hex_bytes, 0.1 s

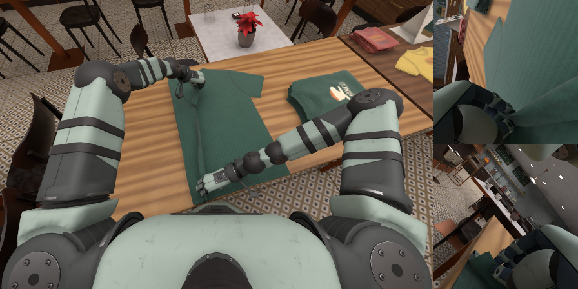R -41 558 96, -44 88 -16, -84 -47 -28, 0, tips 13 36 103, 18 48 106, 3 48 106, -11 41 102. L -91 539 579, -13 92 38, -95 0 -32, 0, tips 11 -43 100, 18 -50 106, 3 -50 106, -11 -43 102. Base. Head 0 63. Camera 1397, 0 89 45, 100 0 0

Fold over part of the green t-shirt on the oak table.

7FD7E180C7C67FB818FFF8008008008008008008008008008008008008267D985281C7E381EFFF800800800800800800800800800800800800800800800800800
